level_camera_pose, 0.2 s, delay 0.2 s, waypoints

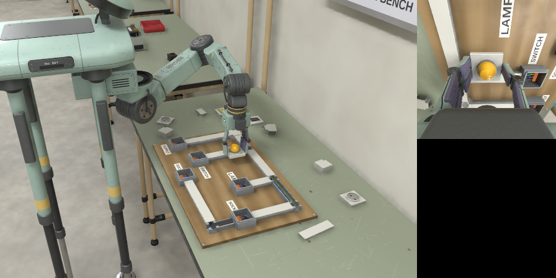R 93 803 1267, -1 100 1, -94 0 -34, 57. Base. Camera 876, 0 52 86, 100 0 0
R523701567499600501406500466057 B500500500

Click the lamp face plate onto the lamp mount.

R526701537500600500405500468048
